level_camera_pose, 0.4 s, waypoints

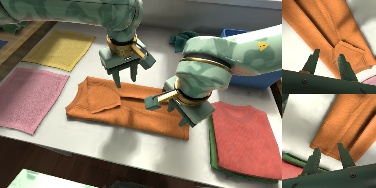R 103 363 159, 1 100 3, -53 -2 85, 41. L -48 341 269, -3 100 -5, -86 -5 -51, 43. Base. Head 12 57. Camera 447, 0 84 54, 100 0 0
R526591290501600503447498585041 L488585317497600495414495449043 B500500500 E500500

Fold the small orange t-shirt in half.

R532591286499600506414496551044 L518587319492600497401491494043
